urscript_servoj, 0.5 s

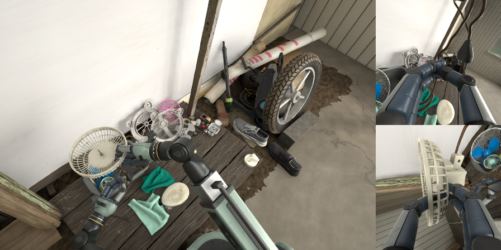R joints -1 115 42 37 -64 141, 639 -33 613, 70 55 -46, -35 -30 -89, 0, tips 0 6 138, 12 19 149, -12 17 149. L joints 4 76 89 97 -72 7, 640 -17 411, 40 -91 3, -85 -36 38, 0, tips 0 -2 138, 12 6 142, -12 6 142. Torso joints 19. Camera 250 83 1340, 36 -43 -82, -68 -72 8
servoj([-0.0089, 2.0127, 0.042, 0.6435, -1.1172, 2.4595]) # right
rq_move(255) # right
set_thumb([0.000, 0.006, 0.138]) # right
set_index([0.012, 0.019, 0.149]) # right
set_middle([-0.012, 0.017, 0.149]) # right
servoj([0.0745, 1.3211, 0.089, 1.6918, -1.2506, 0.1137]) # left
rq_move(255) # left
set_thumb([0.000, -0.002, 0.138]) # left
set_index([0.012, 0.006, 0.142]) # left
set_middle([-0.012, 0.006, 0.142]) # left
set_torso([0.019])

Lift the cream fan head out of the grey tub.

servoj([-0.0073, 2.0127, 0.041, 0.6504, -1.1104, 2.4544]) # right
set_thumb([0.000, 0.027, 0.120]) # right
set_index([0.012, -0.016, 0.132]) # right
set_middle([-0.012, -0.016, 0.133]) # right
servoj([0.0852, 1.3201, 0.087, 1.6893, -1.2610, 0.1138]) # left
rq_move(190) # left
set_thumb([0.000, 0.030, 0.143]) # left
set_index([0.012, -0.023, 0.148]) # left
set_middle([-0.012, -0.024, 0.148]) # left
